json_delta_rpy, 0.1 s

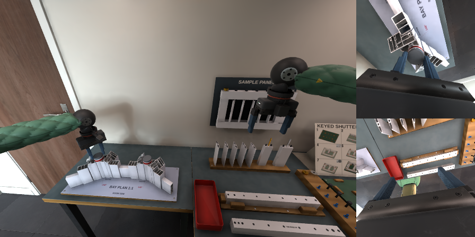R 596 -300 374, 0 0 -100, 0 -100 0, 110. L 635 463 163, 0 0 -100, -77 64 0, 42. Base. Camera 152 8 639, 89 6 -46, 7 -100 0

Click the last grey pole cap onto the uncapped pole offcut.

{"right": {"position": {"x": -0.4, "y": -0.5, "z": 0.1}}, "left": {"position": {"x": 0.4, "y": -0.4, "z": -3.1}, "grip": 0.29}}
